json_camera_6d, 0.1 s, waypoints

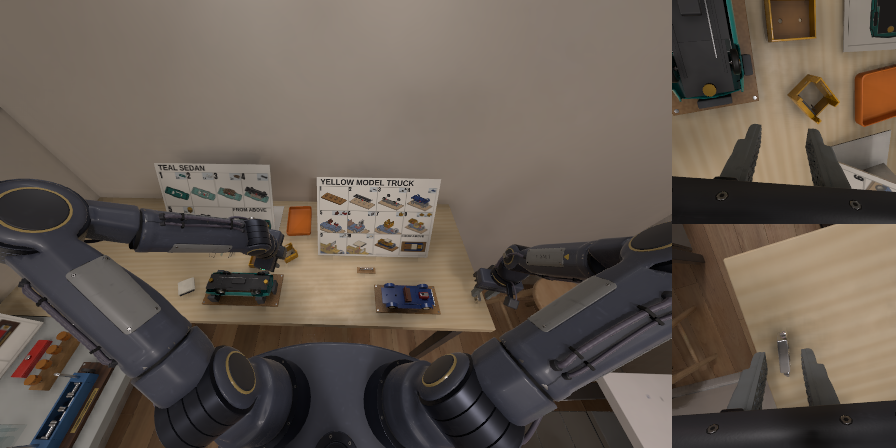R 478 230 765, -1 63 78, -98 -16 13, 31. L -186 107 747, 1 35 94, 20 -92 34, 41. Base. Camera 1582, 0 -63 -78
{"right": {"position": [0.478, 0.230, 0.765], "rotation": [-0.207, 0.763, -0.612, -0.978, -0.165, 0.126], "gripper": 0.031}, "left": {"position": [-0.186, 0.107, 0.747], "rotation": [-0.979, -0.187, 0.081, 0.203, -0.920, 0.336], "gripper": 0.041}, "base": [0.000, 0.000, 0.000]}

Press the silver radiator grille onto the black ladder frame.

{"right": {"position": [0.477, 0.237, 0.773], "rotation": [-0.209, 0.763, -0.612, -0.978, -0.161, 0.133], "gripper": 0.031}, "left": {"position": [-0.187, 0.107, 0.747], "rotation": [-0.978, -0.192, 0.083, 0.209, -0.918, 0.338], "gripper": 0.041}, "base": [0.000, 0.000, 0.000]}
